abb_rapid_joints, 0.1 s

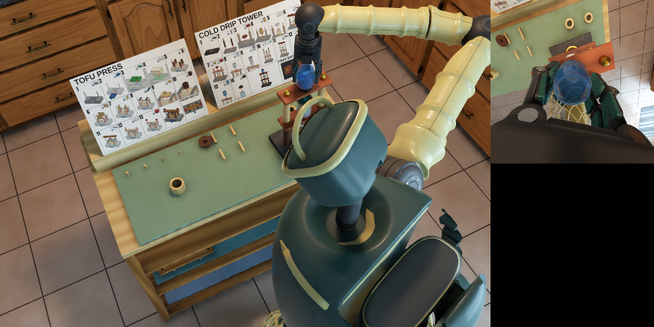R joints 152 81 37 125 102 92 -87, 535 -449 375, 1 0 -100, -80 -61 -1, 56. Torso joints 732. Base. Camera -193 465 1627, 42 -36 -83, -71 -70 -6
MoveAbsJ [151.8,80.7,37.2,124.8,101.7,92.0,-87.2], vmax, fine, tool0;
g_MoveTo 55.6;
Set_torso [731.8];
Set_base [0.0,0.0,0.0];

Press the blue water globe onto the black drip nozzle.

MoveAbsJ [151.1,81.0,36.6,124.7,101.3,91.1,-87.5], vmax, fine, tool0;
g_MoveTo 45.0;
Set_torso [730.5];
Set_base [0.0,0.2,0.0];
